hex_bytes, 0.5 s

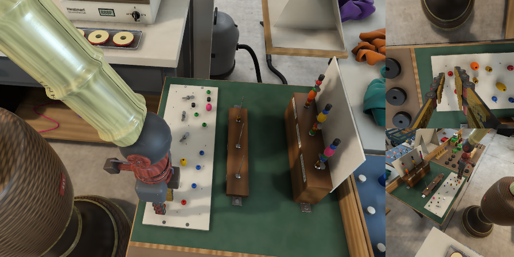R -76 629 227, 0 100 0, 11 0 99, 22. Camera 665, 0 82 57, 100 1 0

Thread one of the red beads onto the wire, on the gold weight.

8057FF890800800800D58
